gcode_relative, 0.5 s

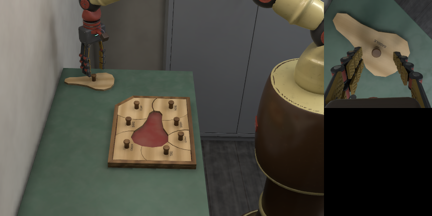R 824 -224 70, 0 0 -100, -64 -77 0, 60. Base. Camera 421 1281 1017, 7 -80 -59, -99 -11 4

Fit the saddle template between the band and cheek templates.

G91 G1 X1.0 Y2.1 Z0.3
